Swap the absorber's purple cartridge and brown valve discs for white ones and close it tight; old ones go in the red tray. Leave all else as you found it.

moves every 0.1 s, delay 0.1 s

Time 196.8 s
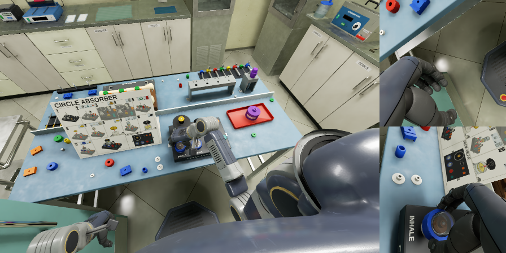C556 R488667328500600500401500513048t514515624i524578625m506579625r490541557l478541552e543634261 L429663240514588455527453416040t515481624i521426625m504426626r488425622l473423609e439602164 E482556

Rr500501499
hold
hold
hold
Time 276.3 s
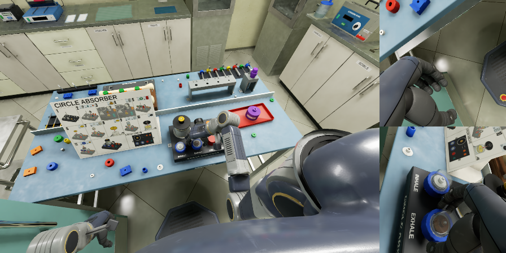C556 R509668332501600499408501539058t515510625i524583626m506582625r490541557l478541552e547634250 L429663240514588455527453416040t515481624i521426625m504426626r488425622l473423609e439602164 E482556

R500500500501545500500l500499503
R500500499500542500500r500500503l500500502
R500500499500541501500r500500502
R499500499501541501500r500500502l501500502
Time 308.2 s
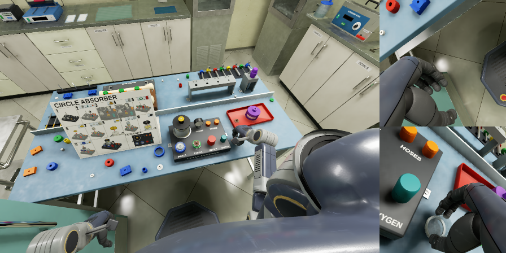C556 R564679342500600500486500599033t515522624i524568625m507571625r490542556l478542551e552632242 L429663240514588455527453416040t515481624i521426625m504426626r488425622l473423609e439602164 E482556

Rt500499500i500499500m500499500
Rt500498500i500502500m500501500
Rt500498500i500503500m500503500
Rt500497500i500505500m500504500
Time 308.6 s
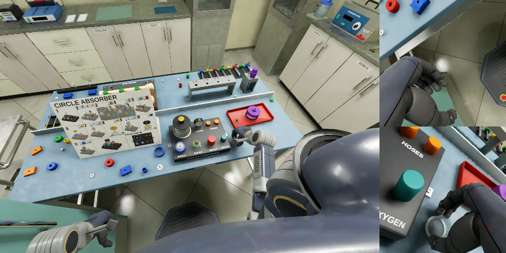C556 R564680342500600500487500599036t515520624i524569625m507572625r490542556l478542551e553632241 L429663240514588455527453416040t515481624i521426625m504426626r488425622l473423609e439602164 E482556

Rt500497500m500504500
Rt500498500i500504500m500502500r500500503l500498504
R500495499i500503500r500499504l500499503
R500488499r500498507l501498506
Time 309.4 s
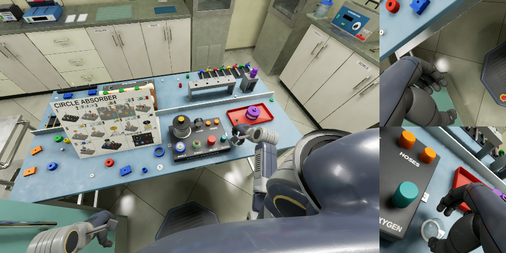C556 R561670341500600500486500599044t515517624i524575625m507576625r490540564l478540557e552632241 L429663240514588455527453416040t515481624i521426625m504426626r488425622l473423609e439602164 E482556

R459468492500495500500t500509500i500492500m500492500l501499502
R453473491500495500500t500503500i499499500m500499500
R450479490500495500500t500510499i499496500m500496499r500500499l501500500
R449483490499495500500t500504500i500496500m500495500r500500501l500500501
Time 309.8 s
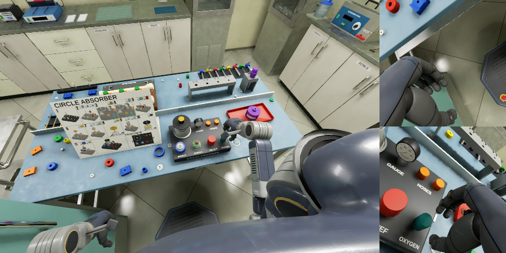C556 R543657338500600501479500598035t515522624i524572625m507573625r490540566l479539559e556632241 L429663240514588455527453416040t515481624i521426625m504426626r488425622l473423609e439602164 E482556

R448487490499495501500t500504500i500496500m500495500
R447491490500495501500t500503500i500496500m500496500
R451497490500495500500t500504499r500500499l500500499
R458504492500495500500t501512497i499494499m499495498r500500497l501500497
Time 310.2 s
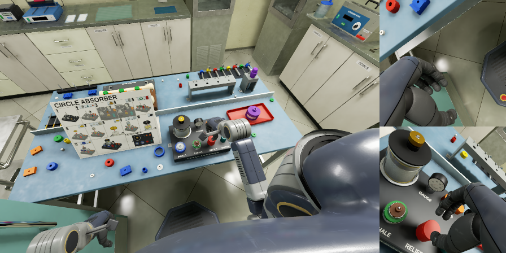C556 R520652334500600500472500596024t515528624i523567625m507567625r490540567l478539560e556632245 L429663240514588455527453416040t515481624i521426625m504426626r488425622l473423609e439602164 E482556

R471509494500496500500t500501500i500499500m500499500r500500499l501500500
R484512496500497501500t500506499i500496499m500496499r500500499l501500499
R494510498500498501500t499497501i501500500m500501501r500500501l500500501
R499505499t500507498i500496499m500496499r500500499l500500499
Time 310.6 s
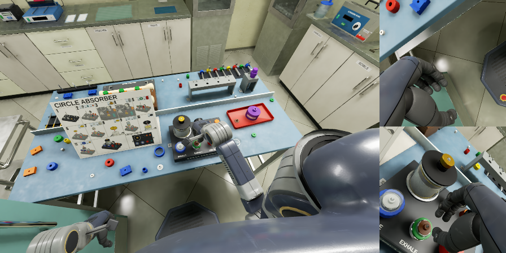C556 R509656332500600500467500594014t516534623i523563625m506563624r490540565l479539558e557633246 L429663240514588455527453416040t515481624i521426625m504426626r488425622l473423609e439602164 E482556

Rt499494501i500502501m500501501r500500501l500500501
hold
hold
R500506500
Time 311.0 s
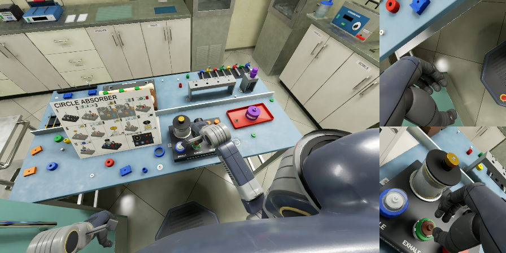C556 R509657332500600500466500594019t515530624i523564625m506564625r490540566l479539559e557633246 L429663240514588455527453416040t515481624i521426625m504426626r488425622l473423609e439602164 E482556

R500512500m500501500
R500515500
R500515499
R500511499
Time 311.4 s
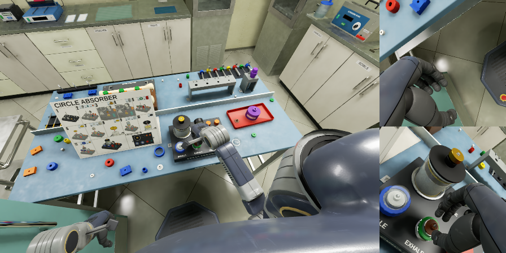C556 R509662332500600500466500594021t514529624i523564625m506565625r490540566l479539559e558632244 L429663240514588455527453416040t515481624i521426625m504426626r488425622l473423609e439602164 E482556

R500507500t501503500i500496500m500496500
R501503500t501504500i500495500m500495500
R501501500i500495500m500495500
Rt500503500i500495500m500495500
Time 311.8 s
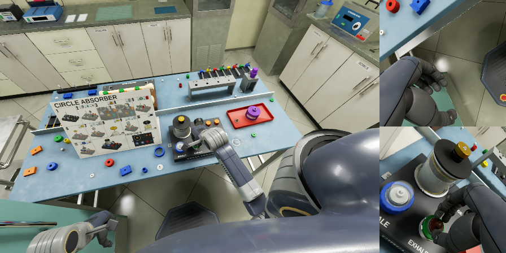C556 R509664332500600500466500594014t515532624i524561626m506561625r490540566l479539559e559632244 L429663240514588455527453416040t515481624i521426625m504426626r488425622l473423609e439602164 E482556

Rt500503500i500495500m500495500
R500501499i500494500m500495500
Rt500503500i500499499m500495500
Rt500501500i500498499m500499500
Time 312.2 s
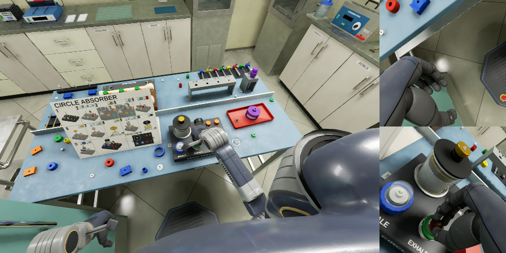C556 R508665332500600500466500594007t515533624i524556626m506555625r490540566l479539559e559632244 L429663240514588455527453416040t515481624i521426625m504426626r488425622l473423609e439602164 E482556

Rt500505498i499496498m500499499r500500498l500500499
R501501499r500500497l500500497
Rt500505499i499496500m500497499r500500497
Rt500504499i500498500r500500497l501501497
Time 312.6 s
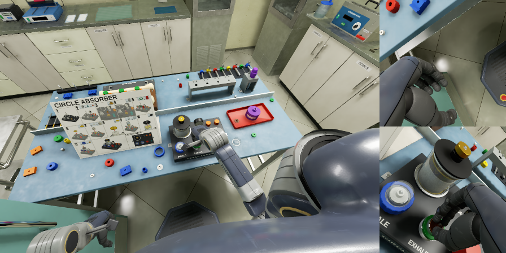C556 R509665332500600500466500594005t515535624i523554625m506556625r490540564l478539557e559632244 L429663240514588455527453416040t515481624i521426625m504426626r488425622l473423609e439602164 E482556

Rr500500497
Rt500505499r500501498l500501498
Rr500501498
Rl500500499
hold
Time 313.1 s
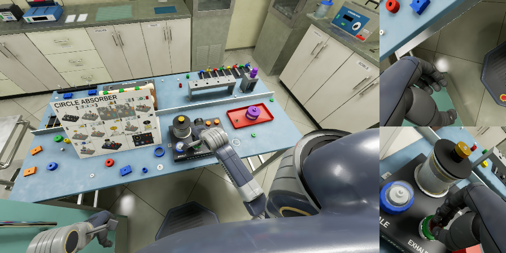C556 R509665332500600500466500594005t515535624i524553625m507555625r490541560l478540554e559632244 L429663240514588455527453416040t515481624i521426625m504426626r488425622l473423609e439602164 E482556

hold
R501493499
R501486499
R504482502
R508483506500499500500
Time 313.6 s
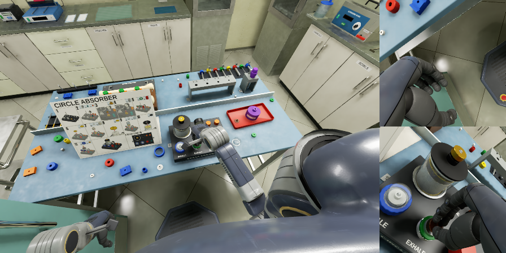C556 R509660332500600500466500594005t515535624i524553625m507556626r490541560l478540554e557632245 L429663240514588455527453416040t515481624i521426625m504426626r488425622l473423609e439602164 E482556

R519486515500498500500
R530491523500496500500
R537496529500495500500
R541500533500495500500
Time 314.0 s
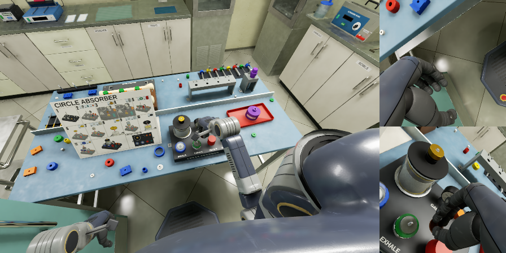C556 R521656342500600500461500592005t515535624i524553625m507556626r490541560l478540554e549634249 L429663240514588455527453416040t515481624i521426625m504426626r488425622l473423609e439602164 E482556

R543503533500495500500
R543505533501495500500e465498538
R542506532501494500500e468494545
R541508532500494499500
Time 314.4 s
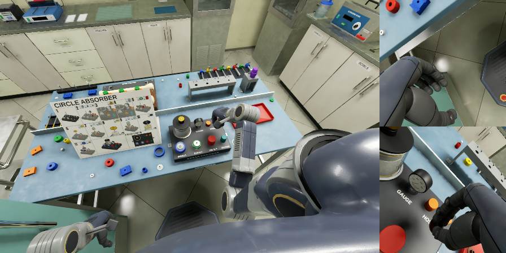C556 R539658356499600500454500589005t515535624i524553625m507556626r490541560l478540554e534633265 L429663240514588455527453416040t515481624i521426625m504426626r488425622l473423609e439602164 E482556

R542509532500495499500
R542510532501494499500
R542512531501494499500
R541514531501495499500
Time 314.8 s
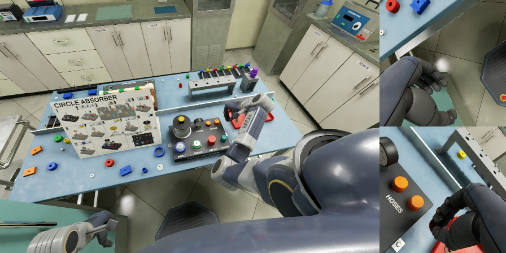C556 R557663370499600500447500585005t515535624i524553625m507556626r490541560l478540554e533626288 L429663240514588455527453416040t515481624i521426625m504426626r488425622l473423609e439602163 E482556

R540516530501495499500
R539518529500495499500
R534522525500496500500
R526524520501496500500
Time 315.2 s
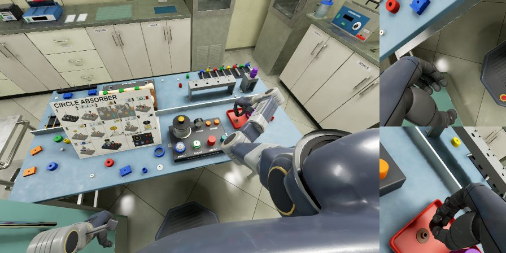C556 R574671383499600499441500580005t515535624i524553625m507556626r490541560l478540554e546617305 L429663240514588455527453416040t515481624i521426625m504426626r488425622l473423609e439602163 E482556

R515523511
R506520504501499499500
R501515500
R499509499t500503499r500501499
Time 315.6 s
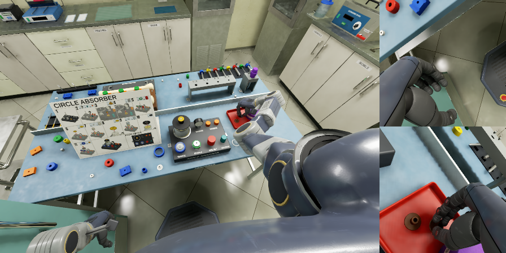C556 R579680386500600500438500579005t515535624i524553625m507556626r490541560l478540554e553613308 L429663240514588455527453416040t515481624i521426625m504426626r488425622l473423609e439602163 E482556

R499504499t500501500i500499500m500499500r500500499
R500501499500501500500t500499500i500501500m500501500r500499500
Rt500498500i500503500m500503500r500500501
R499500499t500497500i500504500m500504500
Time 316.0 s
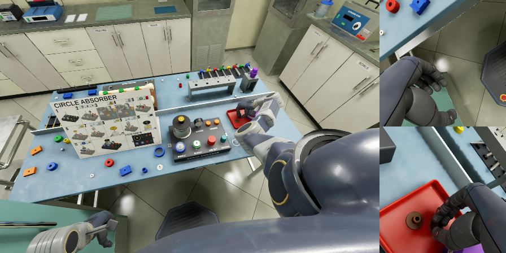C556 R579681386500600500439500579007t515533624i524554625m507557626r490541560l478540554e553613308 L429663240514588455527453416040t515481624i521426625m504426626r488425622l473423609e439602163 E482556

Rt500496500i500505500m500505500
Rt500496500i500510500m500509500r500500502l500500502
Rt500498500i500510500m500509500r500499504l501498503
Ri500509500m500507500r500499505l501498503
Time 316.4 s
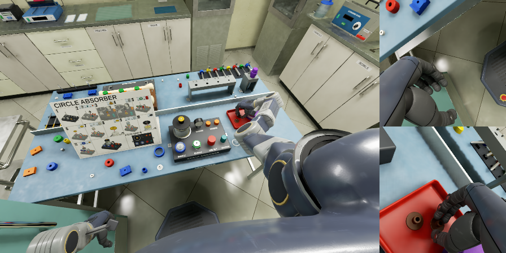C556 R578681386500600500439500579021t515529624i524564625m507565625r490541562l479540556e553613308 L429663240514588455527453416040t515481624i521426625m504426626r488425622l473423609e439602163 E482556

R500499498i500504500r500499503l500499503
Ri500499500r500500502l500500502
Ri500497500m499500500
Rm499498500l500501501
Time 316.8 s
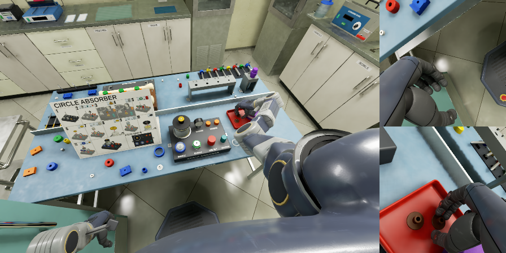C556 R578681386500600500439500579023t515529624i524566625m506568625r490540565l479539559e553613308 L429663240514588455527453416040t515481624i521426625m504426626r488425622l473423609e439602163 E482556

Rm500497500
hold
R499495499
R499488499m500499500
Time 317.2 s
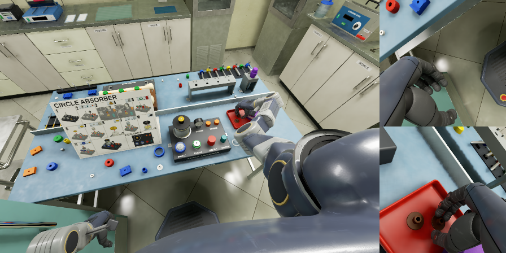C556 R578680386500600500439500579021t515529624i524565625m506566625r490540566l478539559e552613308 L429663240514588455527453416040t515481624i521426625m504426626r488425622l473423609e439602163 E482556

R496479497
R490471494e482504497
R481467489500501500500
R471466484500503500500
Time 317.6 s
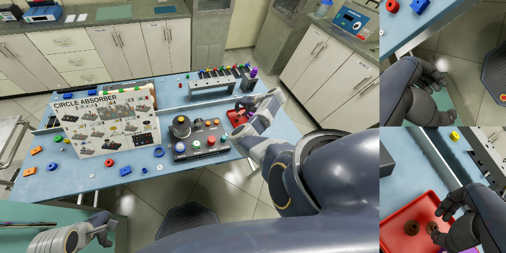C556 R574669384500600500440500580021t515529624i524565625m506565625r490540566l478539559e545616306 L429663240514588455527453416040t515481624i521426625m504426626r488425622l473423609e438602163 E482556

R464468480500503500500
R461471478499503500500
R459474477499503500500
R458477477500503501500
